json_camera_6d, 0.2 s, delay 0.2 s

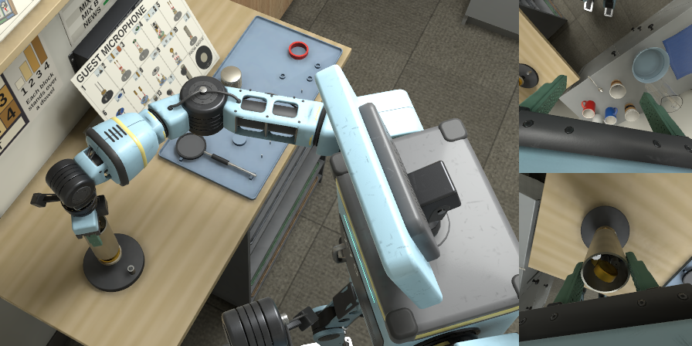R -361 120 1366, -1 49 87, -21 -85 47, 59. L -8 306 988, -1 49 87, 24 85 -48, 110. Base. Camera 1464, 1 -49 -87
{"right": {"position": [-0.361, 0.120, 1.366], "rotation": [-0.977, 0.183, -0.109, -0.213, -0.854, 0.474], "gripper": 0.059}, "left": {"position": [-0.008, 0.306, 0.988], "rotation": [0.970, -0.207, 0.124, 0.241, 0.845, -0.477], "gripper": 0.110}, "base": [0.000, 0.000, 0.000]}

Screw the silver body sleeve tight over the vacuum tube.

{"right": {"position": [-0.361, 0.125, 1.375], "rotation": [-0.977, 0.183, -0.109, -0.213, -0.854, 0.475], "gripper": 0.050}, "left": {"position": [-0.008, 0.306, 0.987], "rotation": [0.970, -0.207, 0.124, 0.241, 0.845, -0.477], "gripper": 0.110}, "base": [0.000, 0.000, 0.000]}
